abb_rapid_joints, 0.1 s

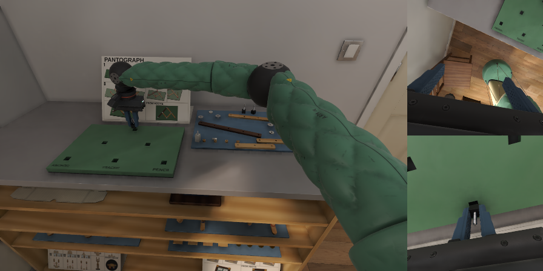R joints 96 4 -97 70 -84 83 -104, 867 210 51, 5 3 -100, 16 99 4, 17. L joints 169 67 -134 101 122 -116 30, 548 543 485, 0 0 -100, 0 -100 0, 110. Torso joints 538. Base. Head -6 34. Camera 150 -3 465, 82 -10 -57, -11 -99 1
T_ROB_R: MoveAbsJ [96.4,3.7,-96.5,70.1,-84.2,83.4,-104.5], vmax, fine, tool0;
T_ROB_R: g_MoveTo 16.8;
T_ROB_L: MoveAbsJ [169.0,67.1,-133.6,101.2,121.5,-115.9,30.2], vmax, fine, tool0;
T_ROB_L: g_MoveTo 110.0;
Set_torso [538.1];
Set_base [0.0,0.0,0.0];
Set_head [-6.4,34.1];

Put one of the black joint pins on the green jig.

T_ROB_R: MoveAbsJ [96.1,5.3,-96.6,73.1,-86.4,80.0,-102.7], vmax, fine, tool0;
T_ROB_R: g_MoveTo 0.0;
Set_base [0.0,0.1,0.0];
